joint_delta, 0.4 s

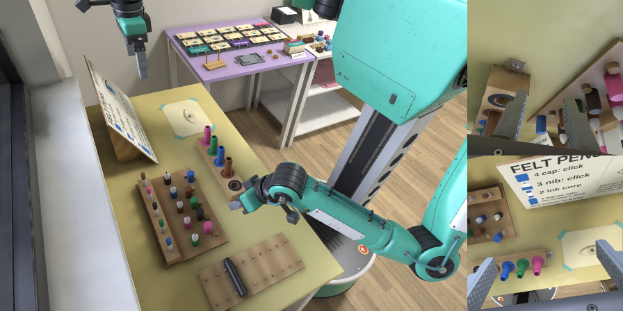R joints 95 53 -86 90 93 -97 41, 635 -355 343, 0 0 -100, -8 -100 0, 110. L joints 23 18 -43 108 40 -80 152, 515 -6 72, 20 -50 -84, 97 23 9, 40. Torso joints 662. Base. Camera 812 344 733, -41 -55 -72, -85 53 8

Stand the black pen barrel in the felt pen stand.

R500500500501500500500500 L604494446424498367474500 B500500500
